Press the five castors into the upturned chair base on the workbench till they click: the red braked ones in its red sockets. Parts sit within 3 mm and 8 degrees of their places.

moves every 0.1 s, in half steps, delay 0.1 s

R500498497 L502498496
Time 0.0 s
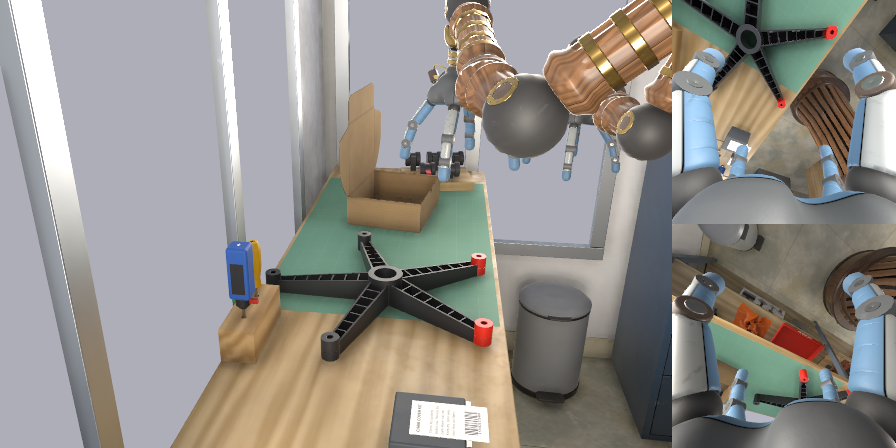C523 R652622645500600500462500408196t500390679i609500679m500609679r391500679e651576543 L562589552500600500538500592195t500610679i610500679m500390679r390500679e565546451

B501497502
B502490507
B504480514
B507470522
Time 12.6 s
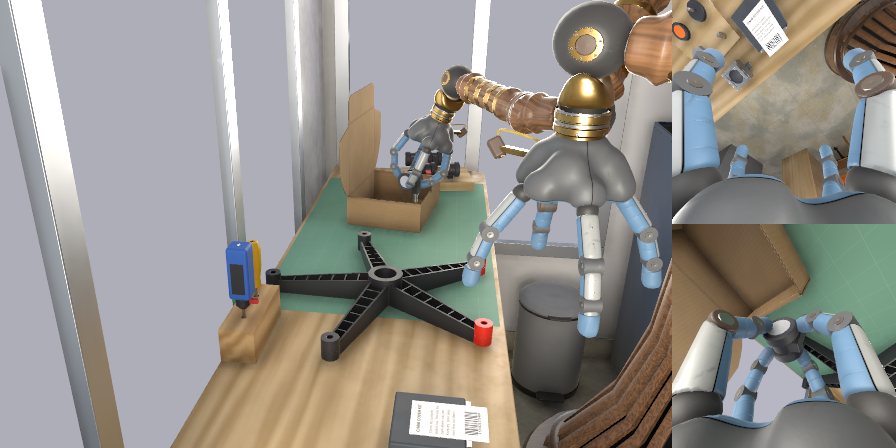C523 R547633643463592513486508401052t500464678i536500678m500536678r465500678e623566543 L573590424500600500504500600195t500610679i610500679m500390679r390500679e668522383

R446500367500474500500e542474446
R447500366498474501500e539474454
R448498368498476501500e533476461
R446498368500476500500e528478465
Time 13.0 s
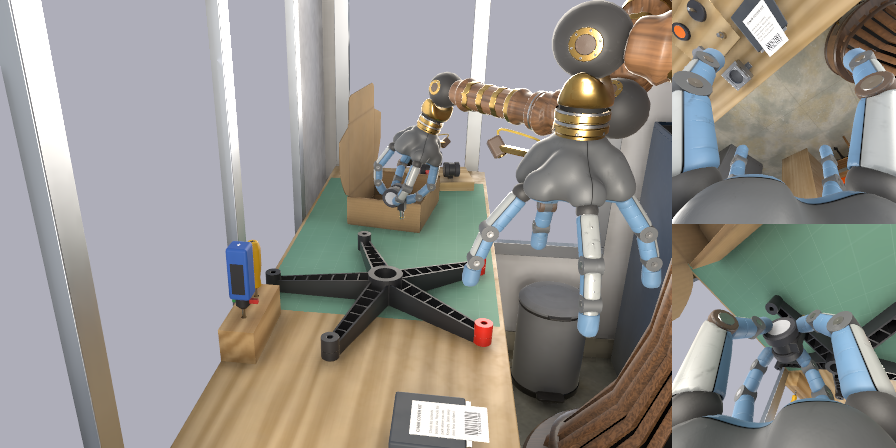C523 R534633613461592506504509400052t500464678i536500678m500536678r465500678e632561533 L573590424500600500504500600195t500610679i610500679m500390679r390500679e668522383

R446498367500476500500e523478470
R446498367500476500500e516478475
R446500367498476501500e510480480
R446500368498476501500e503482484
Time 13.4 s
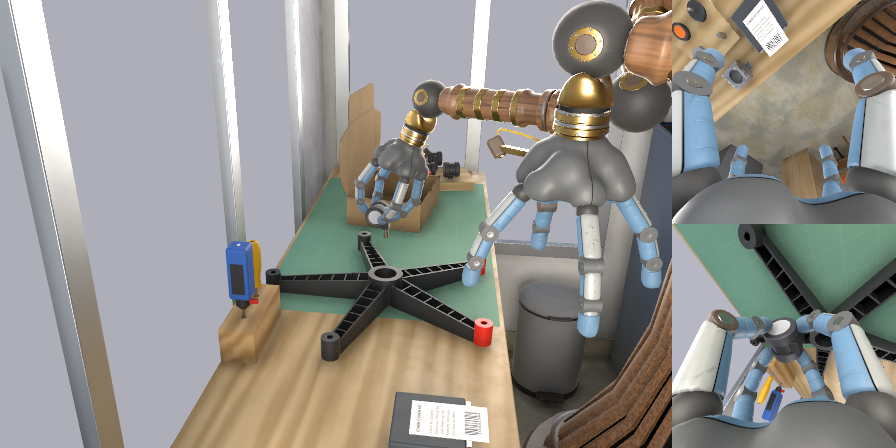C523 R522633583461592500522509403052t500464678i536500678m500536678r465500678e636556527 L573590424500600500504500600195t500610679i610500679m500390679r390500679e668523383

R448498368500476500500e497480486
R446496367501476502500e490480491
R446498367499474503500e481480494
R446498368499476503500e471478498
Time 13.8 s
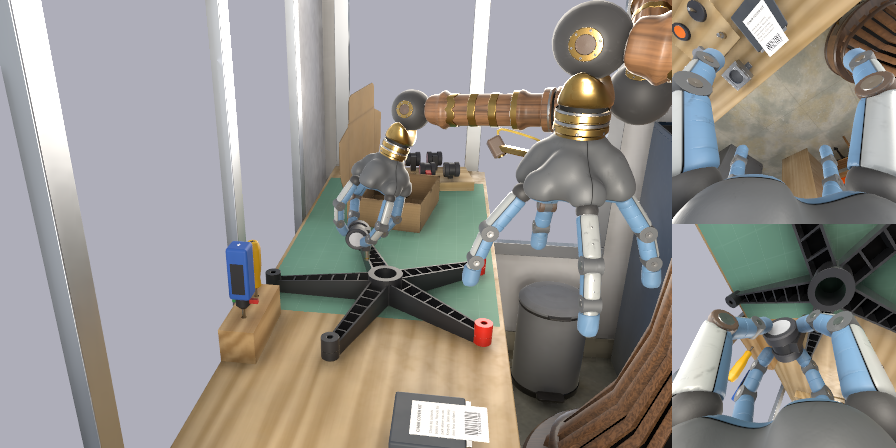C523 R510634553462592494540510409052t500464678i536500678m500536678r465500678e634552525 L573590424500600500504500600195t500610679i610500679m500390679r390500679e668523383

R446498368498476501500e465478502
R446496367498476501500e456476507
R446498368499476503500e445474511
R449498376499478503500e440474517
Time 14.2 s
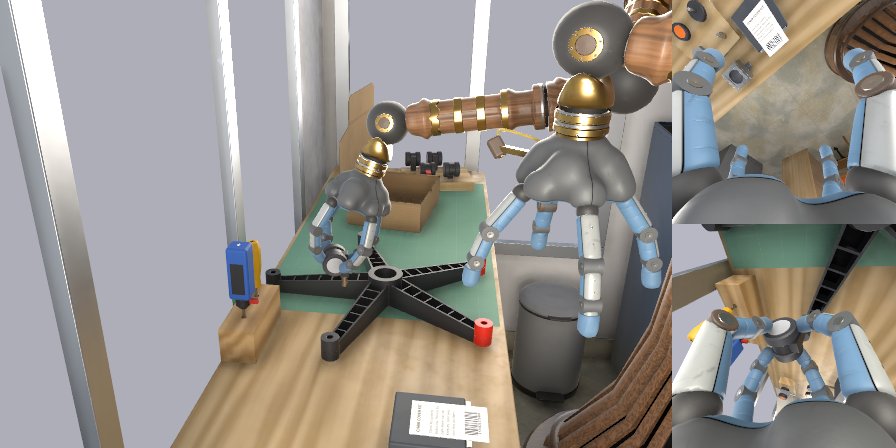C523 R497634523464593487556510418052t500464678i536500678m500536678r465500678e625546526 L573590424500600500504500600195t500610679i610500679m500390679r390500679e668523383

R460502400498486501500e442480523
R472510429498494501500e451488524
R486526460e463500526
R494538483e472510527
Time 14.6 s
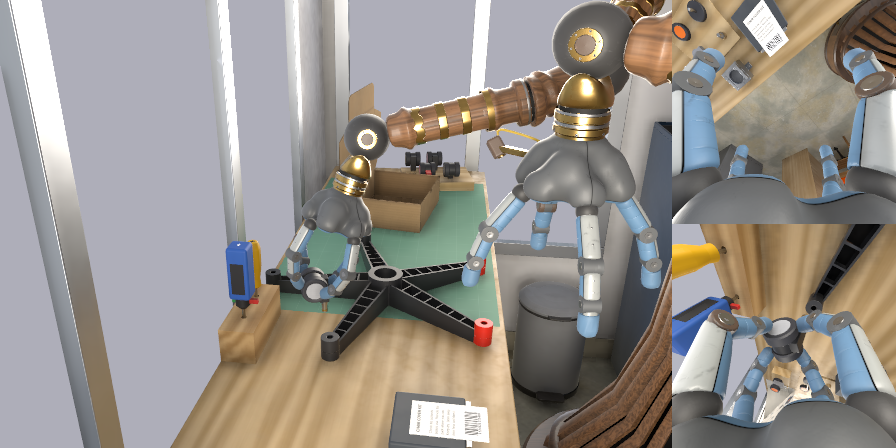C523 R490637505465593485561511422052t500464678i536500678m500536678r465500678e615544530 L572590424500600500504500600195t500610679i610500679m500390679r390500679e668522383

R499536498e479512525
R501526504e485510518
R502514506e490506512
Re493502509
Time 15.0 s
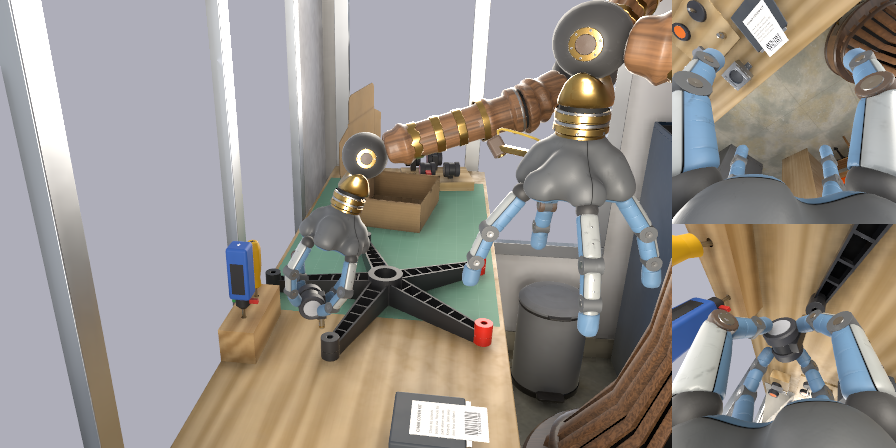C523 R490643505465592485561510421052t500464678i536500678m500536678r465500678e613546533 L573590424500600500504500600195t500610679i610500679m500390679r390500679e668523383

R503500503
hold
hold
R503496503
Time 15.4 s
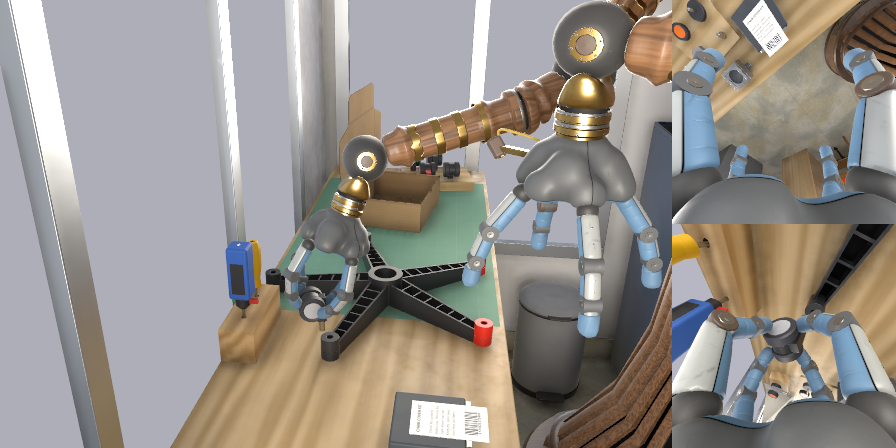C523 R490644505465592485561510421052t500464678i536500678m500536678r465500678e613546534 L573590424500600500504500600195t500610679i610500679m500390679r390500679e668522383

hold
Rt500524487i465504480m497466482r531496483
R504496505
R504494505
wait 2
